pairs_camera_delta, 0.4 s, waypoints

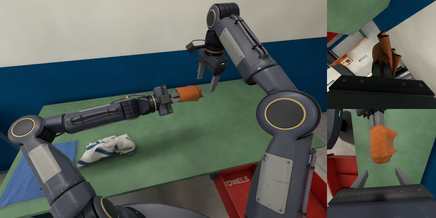R 170 -108 573, 0 70 71, -33 -67 66, 80. L 88 -55 584, 94 -25 23, -26 -97 3, 6. Base. Camera 1501, 0 -70 -71

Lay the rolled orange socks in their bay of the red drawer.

R: position x=-49 y=+28 z=+4 rotation rx=-0.1 ry=-0.3 rz=-0.3 grip=+23 | L: position x=-2 y=+0 z=-1 rotation rx=+0.3 ry=-0.1 rz=+0.0 grip=+25 | base forward=+0 left=+0 turn_left=+0.0
